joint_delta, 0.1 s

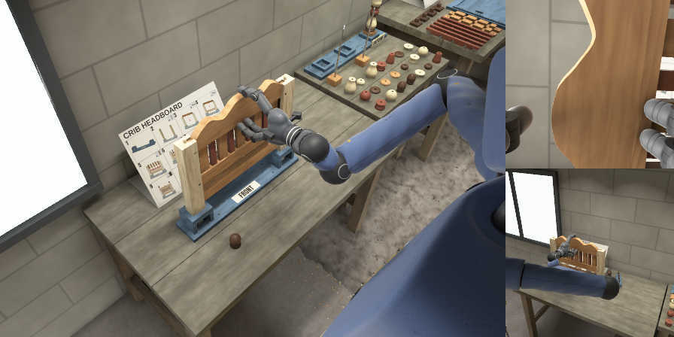R joints 69 45 -105 131 70 -59 -152, 792 -101 1106, 98 18 -8, -8 -1 -100, 101, tips 0 -64 177, 15 59 178, -15 59 178. Torso joints 727. Base. Camera -4 428 1889, 55 -39 -74, -57 -82 1

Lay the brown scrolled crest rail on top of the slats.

R503504497494473493529498t500500500i500498500m500497500 B500500500
